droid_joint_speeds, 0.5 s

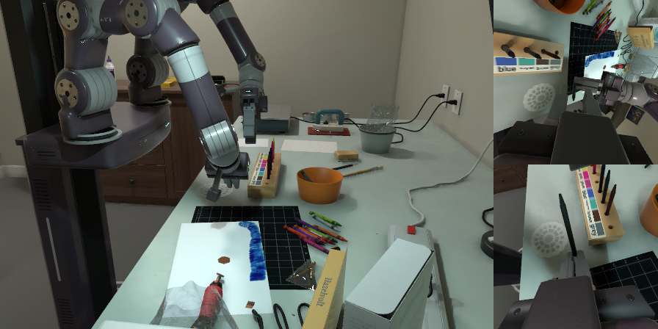R joints 16 12 65 80 56 55 -153, 379 -123 64, 0 71 -70, 100 0 0, 7. L joints -11 11 38 100 70 43 -47, 409 -27 155, 5 -67 -74, -1 -74 67, 29. Torso joints 627. Base. Camera 539 -1031 442, -13 93 -34, 99 13 -1

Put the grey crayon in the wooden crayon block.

[0.00, 0.00, 0.00, 0.00, 0.00, 0.00, 0.00, 0.94, -0.05, -0.01, 0.13, 0.03, 0.19, 0.05, -0.19, 0.68, 0.000, 0.000, 0.000, 0.000]
